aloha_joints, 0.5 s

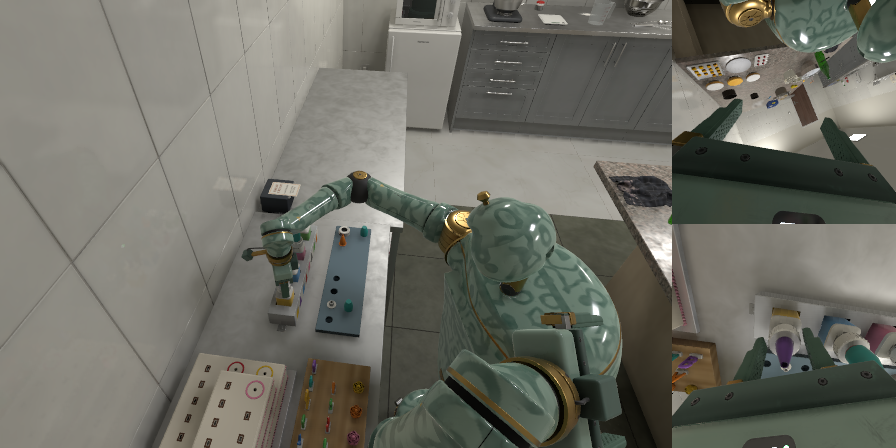R joints 103 47 -91 89 -125 111 -1, 556 -280 942, 0 0 -100, 13 -99 0, 51. L joints 118 4 9 83 -132 -144 32, 183 264 1436, -84 -25 -48, -5 -84 54, 110. Torso joints 258. Base. Camera 483 421 1846, -8 -72 -69, -99 11 0
[2.051, 0.078, 0.149, 1.454, -2.298, -2.519, 0.554, 1.00, 1.804, 0.827, -1.584, 1.562, -2.174, 1.931, -0.024, 0.46, 0.258, 0.000, 0.000, 0.000]

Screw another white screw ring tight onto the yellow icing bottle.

[2.051, 0.078, 0.149, 1.455, -2.298, -2.519, 0.554, 1.00, 1.890, 0.822, -1.706, 1.557, -2.071, 1.848, -1.005, 0.46, 0.258, 0.000, 0.000, 0.000]
